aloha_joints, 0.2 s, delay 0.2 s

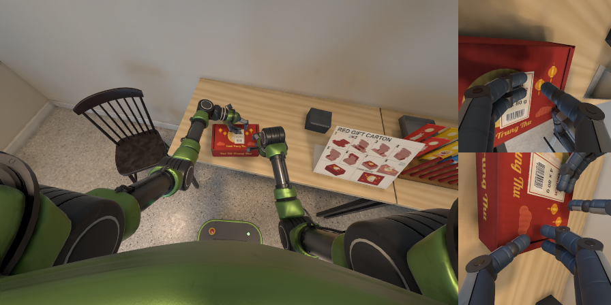R joints -12 1 101 0 -99 -6, 558 -105 903, 65 23 -73, 69 23 69, 14, tips 0 -15 145, 12 16 147, -12 16 147. L joints -8 27 57 73 -77 87, 628 -30 905, 4 -53 -85, 5 -85 53, 18, tips 0 17 146, 12 -18 147, -12 -18 148. Torso joints 709. Base. Camera 94 3 1694, 44 3 -90, 7 -100 0
[-0.134, 0.470, 0.987, 1.276, -1.343, 1.516, 0.14, 0.000, 0.017, 0.146, 0.012, -0.018, 0.147, -0.012, -0.018, 0.148, -0.216, 0.023, 1.767, 0.009, -1.729, -0.113, 0.11, 0.000, -0.015, 0.145, 0.012, 0.016, 0.147, -0.012, 0.016, 0.147, 0.709, 0.000, 0.000, 0.000]

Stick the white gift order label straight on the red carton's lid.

[-0.152, 0.324, 1.192, 1.259, -1.346, 1.585, 0.30, 0.000, 0.017, 0.146, 0.012, -0.035, 0.151, -0.012, -0.039, 0.151, -0.215, 0.027, 1.751, 0.007, -1.722, -0.112, 0.14, 0.000, -0.019, 0.146, 0.012, 0.016, 0.147, -0.012, 0.016, 0.147, 0.708, 0.000, 0.000, 0.000]
